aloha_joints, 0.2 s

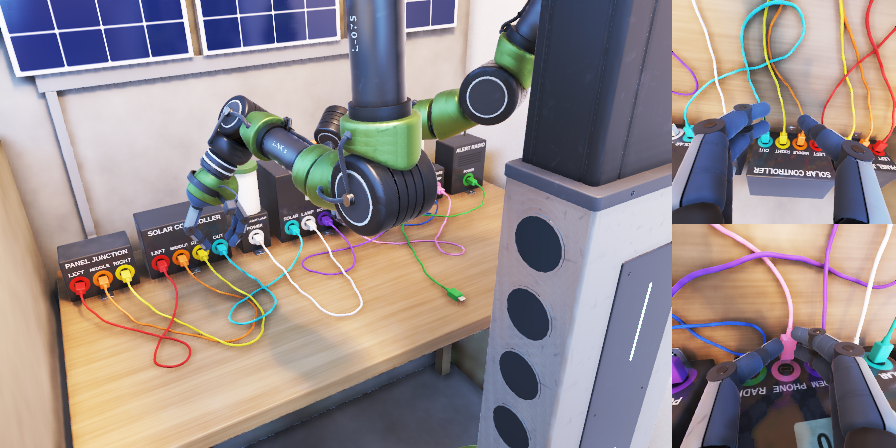R joints -31 21 59 -31 -91 -59, 528 0 43, 7 14 -99, -9 99 13, 8, tips 0 -9 143, 12 16 147, -12 16 147. L joints 9 -11 110 -38 -84 -96, 422 340 130, 17 0 -99, 0 100 0, 30, tips 0 24 146, 12 -23 147, -12 -23 147. Torso joints 750. Base. Camera -450 539 584, 80 -41 -45, -48 -88 -4
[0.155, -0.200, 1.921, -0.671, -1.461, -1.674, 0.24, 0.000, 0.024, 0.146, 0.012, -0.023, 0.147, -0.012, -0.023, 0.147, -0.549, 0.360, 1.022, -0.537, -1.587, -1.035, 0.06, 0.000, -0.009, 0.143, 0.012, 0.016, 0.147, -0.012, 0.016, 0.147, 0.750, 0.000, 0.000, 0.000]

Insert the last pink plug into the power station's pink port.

[0.155, -0.199, 1.921, -0.671, -1.461, -1.674, 0.24, 0.000, 0.024, 0.146, 0.012, -0.023, 0.147, -0.012, -0.023, 0.147, -0.522, 0.328, 1.078, -0.520, -1.519, -1.128, 0.00, 0.000, 0.016, 0.128, 0.012, -0.010, 0.135, -0.012, -0.010, 0.134, 0.750, 0.000, 0.000, 0.000]
